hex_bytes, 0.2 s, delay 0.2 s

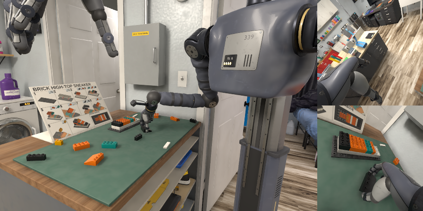R -72 347 992, 0 100 0, -35 0 94, 59, tips 15 11 124, 23 84 126, 6 84 125, -10 40 64, -21 39 58. L -126 -26 275, 0 100 0, 84 0 55, 96, tips 15 12 123, 21 -106 124, 4 -106 125, -13 -107 122, -28 -104 102. Base. Camera 371, 0 21 98, 100 -2 0

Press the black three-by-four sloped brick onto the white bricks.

8078487827DF8037AB8B67FA7A880F80B8367FE8018288028017FF7EF8058007F3800800800800800800000800800800800800800800800800800800800800800800800800800
